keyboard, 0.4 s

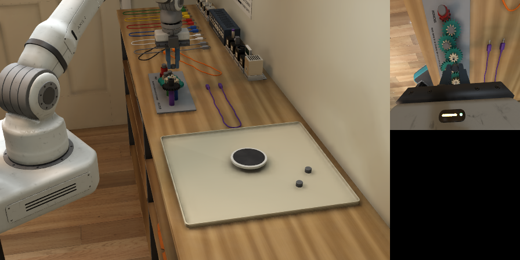R -82 728 1732, 0 100 0, 99 0 16, 17. Base. Camera 837, 0 49 87, 100 1 0

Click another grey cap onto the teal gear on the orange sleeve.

> a2 f14 w6 x8
